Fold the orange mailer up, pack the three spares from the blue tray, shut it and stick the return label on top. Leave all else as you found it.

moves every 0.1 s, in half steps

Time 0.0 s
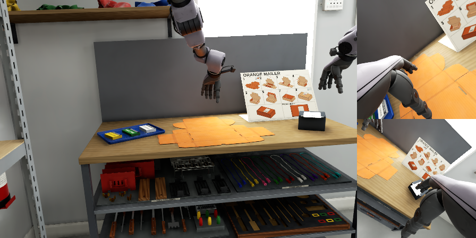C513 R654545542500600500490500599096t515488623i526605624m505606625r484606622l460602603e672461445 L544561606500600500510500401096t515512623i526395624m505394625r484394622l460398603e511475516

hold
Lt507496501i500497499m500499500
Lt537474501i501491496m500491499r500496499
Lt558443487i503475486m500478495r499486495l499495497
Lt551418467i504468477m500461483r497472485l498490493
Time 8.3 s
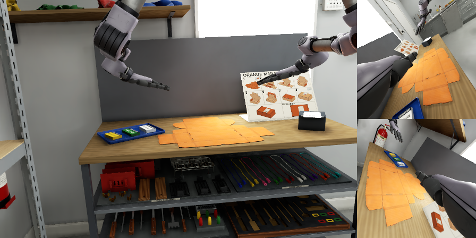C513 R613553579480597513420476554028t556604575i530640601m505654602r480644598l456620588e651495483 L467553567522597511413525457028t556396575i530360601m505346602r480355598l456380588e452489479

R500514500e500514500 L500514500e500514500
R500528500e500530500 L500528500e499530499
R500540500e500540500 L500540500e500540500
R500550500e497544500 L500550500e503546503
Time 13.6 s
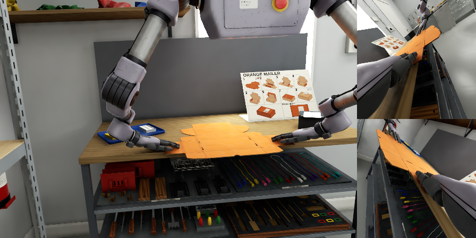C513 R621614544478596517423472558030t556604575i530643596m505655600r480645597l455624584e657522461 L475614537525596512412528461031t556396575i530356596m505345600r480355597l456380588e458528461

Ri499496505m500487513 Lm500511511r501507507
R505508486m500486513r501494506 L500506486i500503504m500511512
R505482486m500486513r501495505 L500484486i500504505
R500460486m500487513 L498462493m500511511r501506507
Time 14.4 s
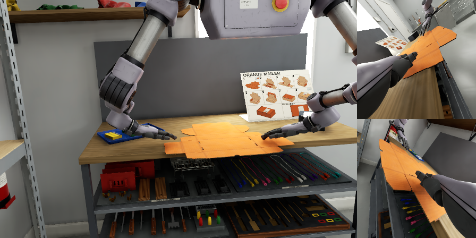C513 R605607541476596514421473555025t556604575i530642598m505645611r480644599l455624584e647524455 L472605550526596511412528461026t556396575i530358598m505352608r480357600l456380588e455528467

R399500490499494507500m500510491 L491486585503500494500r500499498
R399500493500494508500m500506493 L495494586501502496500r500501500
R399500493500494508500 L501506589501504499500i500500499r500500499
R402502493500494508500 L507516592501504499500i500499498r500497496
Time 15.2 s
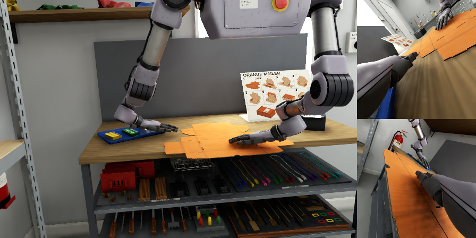C513 R572613538468594512420466550029t556604575i530643597m505653602r480644597l455624584e609533455 L474608587530595511411532466028t556396575i530359600m505347602r480359602l456380588e467531512

R503530500503500500500 L507516554500504500500i500498497
R504520507517498497500r500499501 L505508532
R506514511528496494500i500499501r500499502
R507510510531494491500i500499502m500497503r500499502
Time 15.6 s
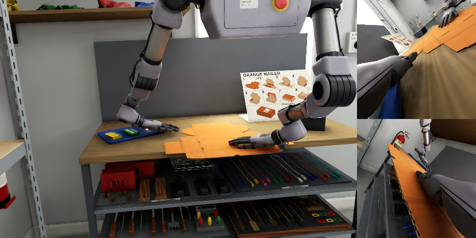C513 R573616541469592525419460543031t555604575i530645595m505655600r480645597l455624584e612533456 L475610593531595511411533468028t556396575i530360601m505347602r480359602l456379588e469525527

R507508513531494491500i500499502m500497503r500499502
R507506513532496489500i500498503m500497503r500499501
R509506511534496491500m500497503
R509506514534496491500i500497504m500497504
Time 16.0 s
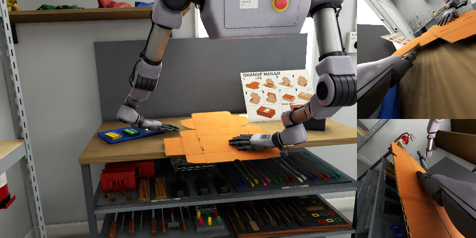C513 R574616544472584545416455530030t554604574i531645595m505654601r480644598l455624584e615533456 L475610593530595511411532468028t556396575i530360601m505347602r480359602l456379588e469525527

R510504515534496488500i499496504m500498503
R509504514534496488500t502499500i499496505
R507504513531498488500i499495505m500497504 L510500504501502499500
R507506510518500492500m500497504 L544500514504508498500
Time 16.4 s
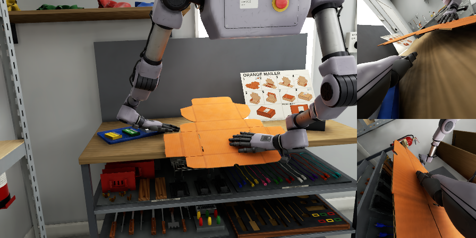C513 R575615548475574563413454518031t555604574i531645594m505654601r480644598l455624584e618534457 L476610593531594511411533469028t556396575i530360601m505347602r480359602l456379588e469525527

L576500522507514498500
R507506504501500493500i499495506m500497503 L588500523508516497500
Rm500498502 L585500520510516498500
L583498520510514498500
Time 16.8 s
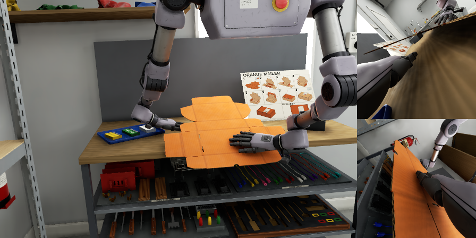C513 R575615548474573563413454517030t555604574i531645595m505654601r480644598l455624584e619534457 L495610598534593514408536482028t556396575i530360601m505347602r480359602l456379588e478527530

Ri499494507m500497503 L580498518510512498500
R503508503m500497504 L578498519511514500500
R503508500496502496500i499493508 L570498516510512501500
R501510496482502499500i499493508 L541498512
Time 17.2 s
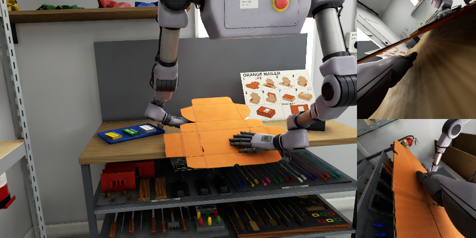C513 R575615547474574561413454518030t555604574i530645595m505654602r480644598l455624584e619534457 L510609601535592517407537492028t556396575i530360601m505347602r480359602l456379588e487528532

R498512490470504502500m500496504
R497510486465506502500i499492508m500495505
R498508484463506501500i499492508m500495504
R498508484460506501500t501500500m500498502
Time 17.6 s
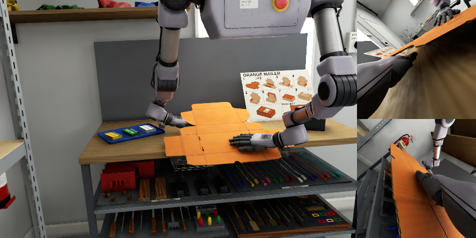C513 R574616544470586542416455531030t556603574i530643597m505654601r480644598l455624584e616533456 L510610601535592517407536492028t556396575i530360601m505347602r480359602l456379588e488528532

R497508483460506501500m500497503
R497510483462508503500t499501500i499493508
R495514482462508503500m500495505 L500498500500502500500
R495514482459508503500
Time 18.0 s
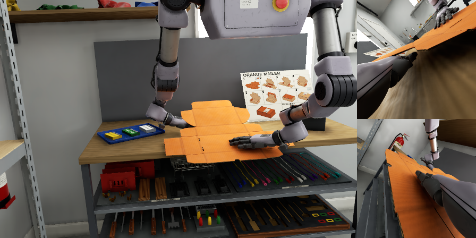C513 R573616540465591521421459545030t556604574i530643598m505656599r479648593l455625582e613534457 L510610601535592517407537493028t556396575i530360601m505347602r480359602l456379588e488528532

R497514483462508500500t498501500l500498502
R498516487476504496500t501500500i499494506m500495506l501498502
R501518493484502493500t501500500m500492509r501495506l501497504
R501518496488502492500r501494507
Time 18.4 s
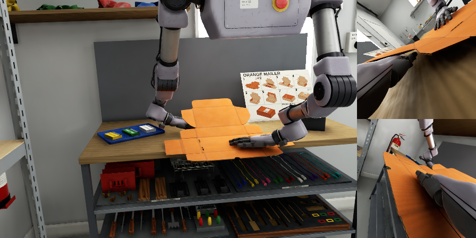C513 R572616538462592512423461551030t556604574i530642598m505656599r479649592l455626580e613534457 L510610601535592517407537493028t556396575i530360601m505347602r480359602l456379588e488528532

Rt499500500i499495505m500494508l502494508
Ri499496504m500493508r501494508l501495506
R503518494m500493509r501494508l502493507 L506484497503504500500
Rm500492509r501493509l501494507 L518462490507510501500
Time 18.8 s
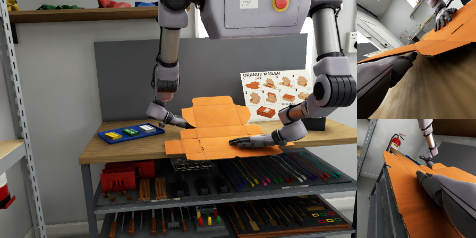C513 R572616539462592513423461551029t555604574i530642599m505655600r480648594l455624582e613534457 L511607601536592518407537496028t556396575i530360601m505347602r480359602l456379588e488529531

Ri499497503m500492509r501491510l502493508 L529452481513514504500
Rm500494507r501491510l502493508 L538452478516518507500
Ri500498503m500494507r501491510l501494506 L539458471513514507500t500500499
Rr501491509l501494507 L539466462504508507500t501500499
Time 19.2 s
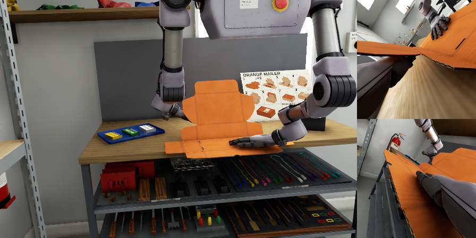C513 R572616539462592513423461551029t555604574i530642599m505654601r480646596l456622584e613534457 L518598597533591523406532509027t553395575i530360601m505347602r480359602l456379588e494536518

Ri500498502m500493507l501495506 L533474451500502508500
Rr501491509 L531478447497496511500t501500500
Rr501491509l501494507 L527488440497492511500t502500500
Ri500499501m500493507r501491510 L525496436497492509500t504501500
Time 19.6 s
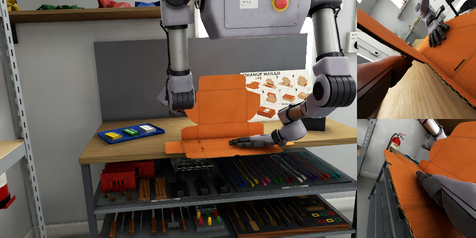C513 R572616539463592513423461551029t555604574i530642599m505654602r480645596l456622585e612534457 L524593586526594523403525506026t551394574i530360601m505347602r480359602l456379587e503541504

Rm500492507 L518506434499494507500t507502500
Ri500499501l501495506 L514514436503494506500t507503499
Ri500499501l501494506 L508524439506494503500t505502500
Ri500499500m500493507r501491509l502493507 L507532440507496498500t506502500
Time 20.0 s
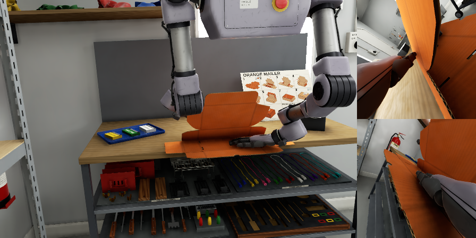C513 R572616539463592514423461551029t555604574i530642598m505653601r480646597l456622585e612534457 L526596574522594527403522501027t554395574i530360601m505347602r480359602l456379587e508543489

Rl502492508 L504526457t504501500
Rl501495505 L501514479503500500500t506502500
Ri500501500r501490510l501494505 L499498507499502501500
L497484530496504504500t507503500
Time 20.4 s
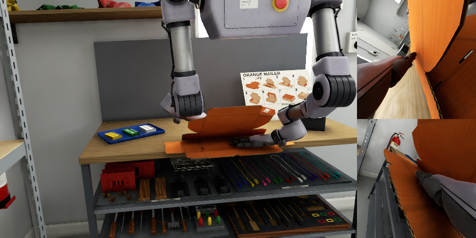C513 R572616539463592514423461551029t555604574i530643597m505653601r480645597l456622585e612534457 L527597572522594527403523501027t555396574i530360601m505347602r480359602l456379587e508543485

L494476550494504503500t507503500
Rl502493507 L493480557494504500500
Ri500500499m500493508r501489510l502494506 L487490557493502499500l499498497
L482500557492498500500
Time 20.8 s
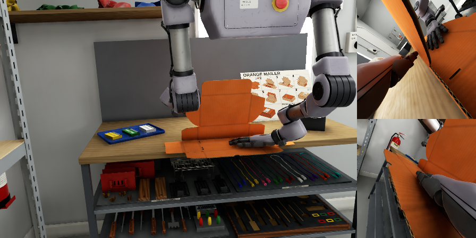C513 R572616539463592514423461551029t555604574i530643597m505653602r480645597l456622585e612534457 L524594584523595521403523502029t559398574i530360601m505347602r480359602l456379587e506542498

Rr501489511 L475508556492496500500
Rm500492509r501489511 L470516549491496497500
Rl501494506 L475516532493496499500t501500499
L489506514t498499500
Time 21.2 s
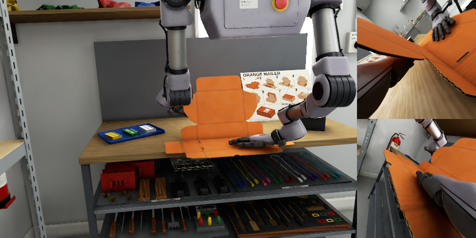C513 R572615539463592514423461551029t555604574i530643597m505653602r480645597l456621585e612534457 L519597593523596516403523498029t560398574i530360601m505347602r480359602l456379587e500539511

Rr501489511 L500502500t499499500
Rm500493507 Lt497499500
Rl501495506 Lt497499500
Lt499500500
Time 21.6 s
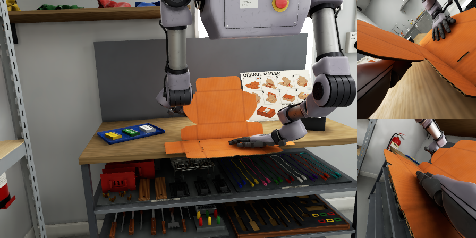C513 R572616539463592514423461551029t555604574i530643597m505653602r480645597l456622585e612534457 L519597594522596516403523498028t557397574i530360601m505347602r480358602l456379587e500539512

Rl501494507 Lt497499500
Rl501495506 L500502494t499500500
Rr501488512
hold
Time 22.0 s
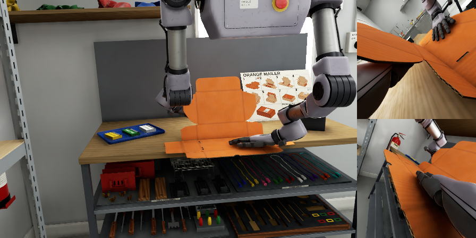C513 R572616539463592514423461551029t555604574i530643597m505653602r480645597l456622585e612534457 L519597593522596517403523498027t554396574i530359601m505347602r480358602l456379587e500539511

Rl501496505 Lt502500500
Rl501495506 Lt503501500
Rl501494506 L490504496t501500500
Rl501495505 L453516494494494500500t501500500
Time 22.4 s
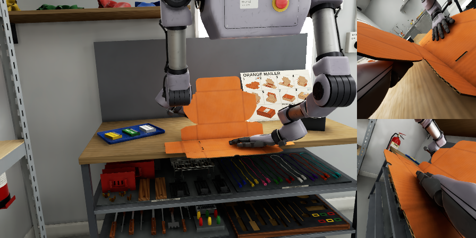C513 R572615539463592514423461551029t555604574i530643597m505653602r480645597l456622586e612534457 L518597593522596516403523497028t555396574i530359600m505347602r480358602l456379587e500539511

Rl502492508 L415530491490488502500
Rl501495505 L396534490489486503500
L396532485489486503500t501500500
L406520469489480503500
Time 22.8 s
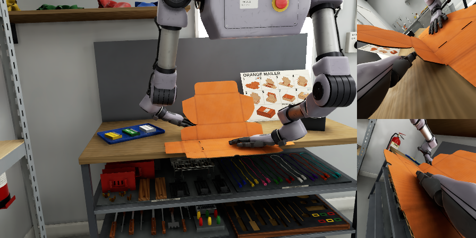C513 R572615539463592514423461551029t555604574i530643597m505653602r480645597l456622586e612534457 L496604590519598510403521485028t557396574i530359600m505347602r480358602l456379587e486537512

L414512446489474506500
Rr501487512 L422506429489470506500t499500500
L436502423490466507500t498500500
L479502420490466510500t499500500
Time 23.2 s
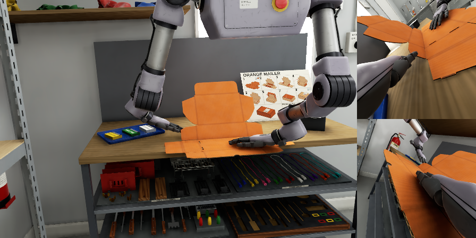C513 R571615539463592514423461551029t555604574i530643597m505653602r480645597l456622586e612534457 L480605576512599506409513461028t557397574i530359600m505347602r480358602l456379587e474538495

L517502417493472510500
Rl501496504 L526504420497490506500t498499500
L518506420500508500500
L525498430503514494500t501500500i500497496
